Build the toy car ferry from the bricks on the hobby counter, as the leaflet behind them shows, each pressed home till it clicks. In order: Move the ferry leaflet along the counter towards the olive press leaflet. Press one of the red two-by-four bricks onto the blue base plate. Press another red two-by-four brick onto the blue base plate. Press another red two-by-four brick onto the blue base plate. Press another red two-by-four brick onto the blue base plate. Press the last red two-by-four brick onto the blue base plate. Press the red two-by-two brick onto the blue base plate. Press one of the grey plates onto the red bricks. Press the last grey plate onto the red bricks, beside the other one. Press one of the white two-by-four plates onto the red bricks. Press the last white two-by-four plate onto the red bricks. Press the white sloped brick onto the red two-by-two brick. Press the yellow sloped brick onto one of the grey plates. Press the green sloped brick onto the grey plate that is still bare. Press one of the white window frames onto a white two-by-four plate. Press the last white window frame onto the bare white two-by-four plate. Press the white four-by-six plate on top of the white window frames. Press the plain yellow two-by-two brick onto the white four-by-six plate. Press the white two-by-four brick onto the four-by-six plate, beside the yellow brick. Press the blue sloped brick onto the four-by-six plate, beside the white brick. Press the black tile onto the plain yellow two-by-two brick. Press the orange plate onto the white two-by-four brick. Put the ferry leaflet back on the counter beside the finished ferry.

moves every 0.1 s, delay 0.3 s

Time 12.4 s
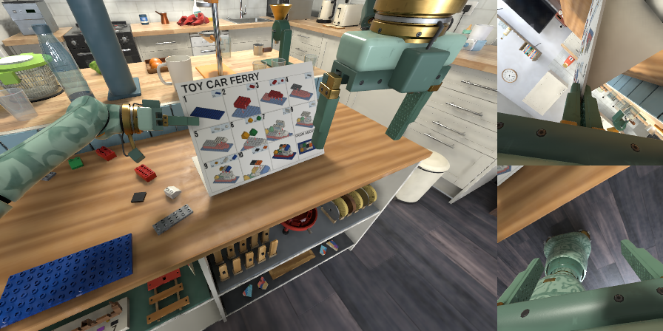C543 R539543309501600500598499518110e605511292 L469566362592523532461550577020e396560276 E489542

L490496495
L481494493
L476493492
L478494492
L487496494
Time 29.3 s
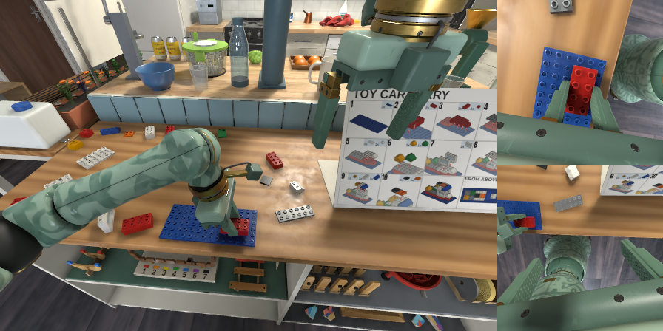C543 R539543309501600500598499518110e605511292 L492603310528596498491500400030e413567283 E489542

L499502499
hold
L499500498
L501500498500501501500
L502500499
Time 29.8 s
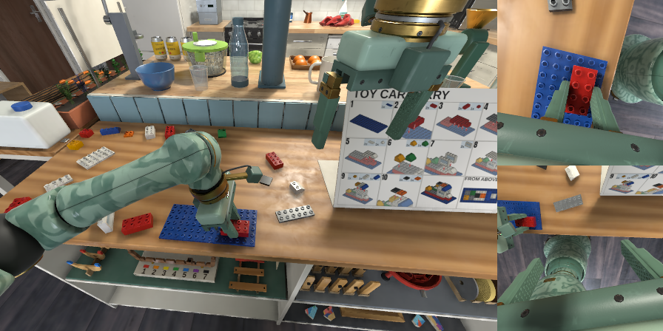C543 R539543309501600500598499518110e605511292 L492605310528596498491500400030e413568282 E489542

L502500500
hold
L499500500
hold
hold
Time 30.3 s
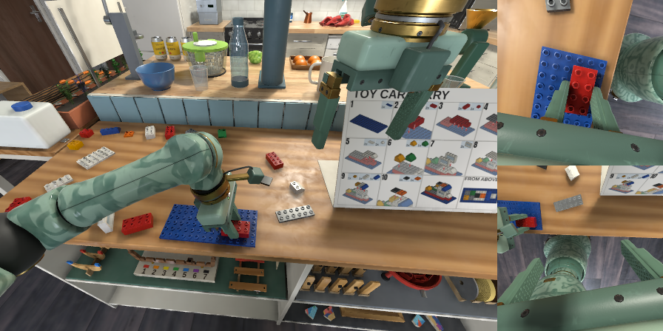C543 R539543309501600500598499518110e605511292 L493605310527596497490500400030e414568283 E489542

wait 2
L500504500
L500508500
L500512500
L500515500
L500513500
L500512500
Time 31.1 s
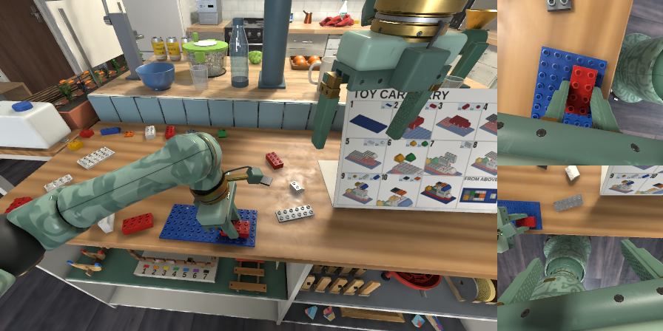C543 R539543309501600500598499518110e605511293 L493605310528596498490501400030e413569282 E489542

L500507500
L500502500
L500500500
L500498500
hold
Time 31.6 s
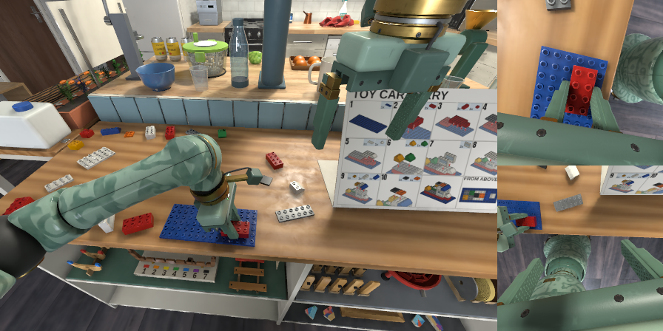C543 R539543309501600500598499518110e605511292 L493606310528596497490500400030e413569282 E489542

L500499499500500500510
L500500499500500500508
hold
hold
hold
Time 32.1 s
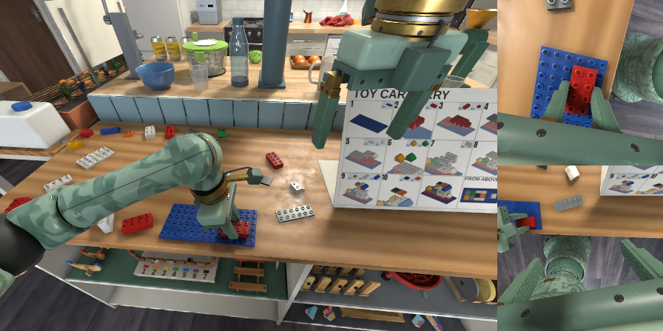C543 R539543309501600500598499518110e605511292 L493605310527596497490500400040e413568282 E489542

hold
R497509512500505500471 L500488500499497501500
R493519526500510500500 L499479500499493503539
R490528538500517500500 L498482500498485508500e506474510
R488532543500523500500 L497491500497478513500
R487534545501527500500 L497495500497476514500
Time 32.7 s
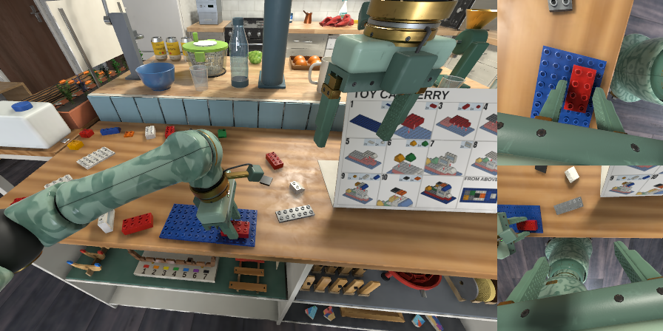C543 R538547315501600500599499511081e604513294 L493601310526597498495499400038e413564284 E489542

R487534547501530500500 L497496500498478513500
R487534547501533500500 L497496500499482510500
R487535547501534501500 L497496500500487508500
R487535547501534501500 L499497499500493505500
R487535547501533500500
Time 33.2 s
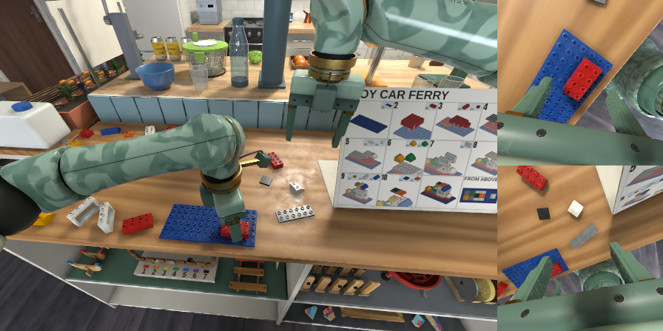C543 R531565339501600499592498462081e593522304 L491598310504600499534498406077e420549289 E489542

R487536546502531500500
R487537544502528500500
R489536538501523500500
R491533532502518500500
R494529521502511500500
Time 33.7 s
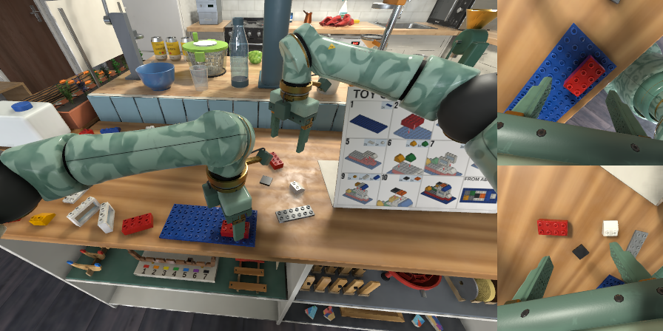C543 R524584363500600499556499417081e575534312 L491598310499600500540500408077e422546290 E489542

R497523511502506501500
R499513505
R500504502
hold
hold
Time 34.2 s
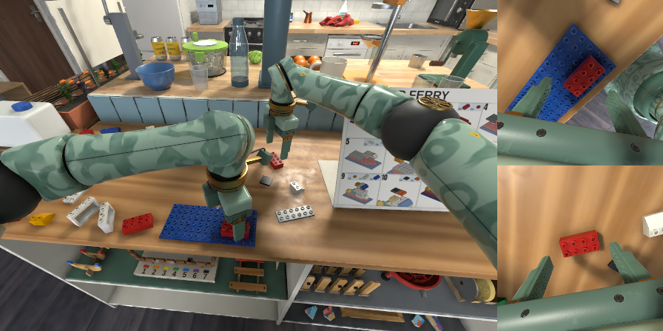C543 R522598373500600500539500408081e564542314 L491598310499600500540500408077e422546290 E489542

R500499499
hold
R500503499
R500510498499499499500
R500517498
R500519498
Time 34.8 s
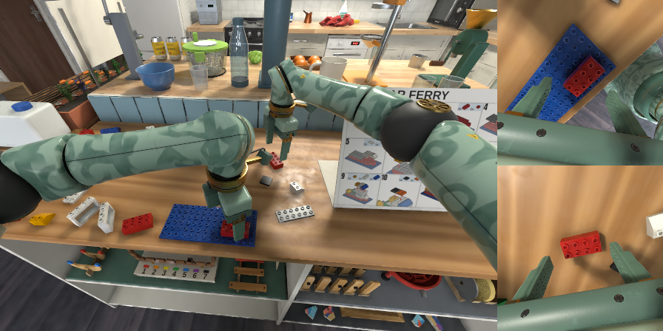C543 R522598374500600501539501408081e564542314 L491598310499600499540500408077e422546290 E489542

R500516499e501514499
R500511499e500511499 L500499500
R500507499
R500502500
hold
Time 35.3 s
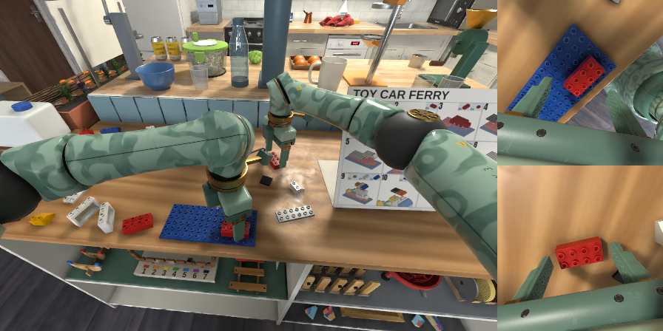C543 R522607373500600499540499408081e563548314 L491597310499600499540500408077e422546290 E489542

L500500499
R500499499500500500460
R500499499500500500460
R500499499500500500460
R500499500500500500490
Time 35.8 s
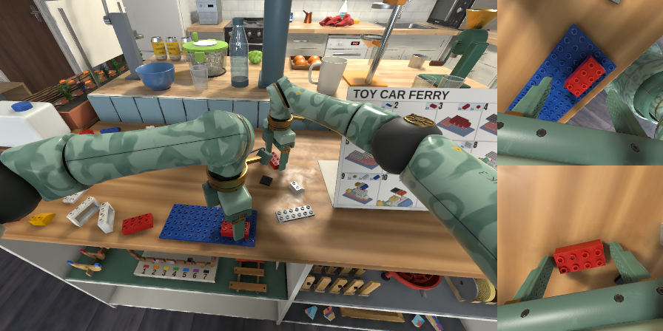C543 R522608373500600499540499408081e563548314 L491598310499600499540500408077e422546290 E489542

R500499500501500500490
R500499499501500500490
R500499499500500500500
hold
hold
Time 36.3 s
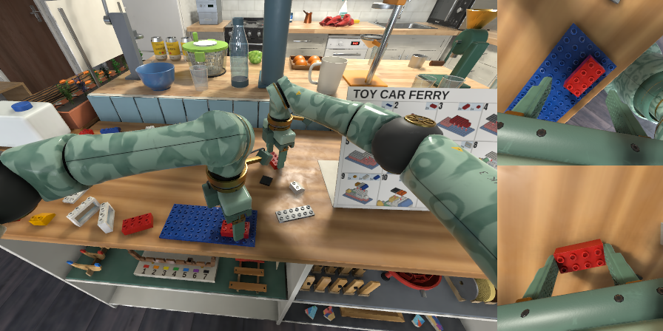C543 R522608373500600500540500408063e563548314 L491598310499600499540500408077e422546290 E489542

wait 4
R500499499
hold
hold
R499483498500497500500 L485498500500494500500
R497468494500494500500 L470497502501488500500
R489464479500487500500 L457496502501480500500e463496487
R482471462500480500500 L451496503500473500500
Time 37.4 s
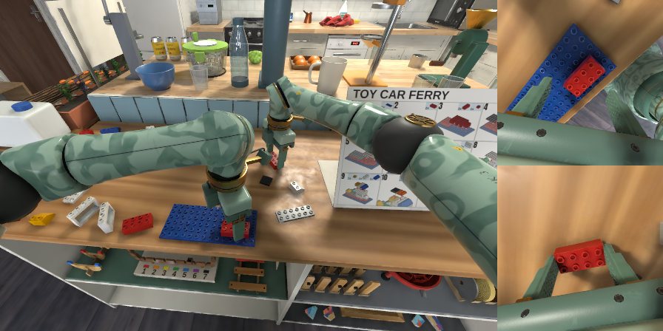C543 R521607373500600500541499409063e564547314 L490598310499600499540500409077e419545289 E489542

R477480452500474500500 L449496503500469500500
R474488448499471500500 L450495503500469500500
R473493446499469500500 L453496502500473500500
R473495445499468500500 L458496502500478500500
R473497445499468500500 L467497502500486500500
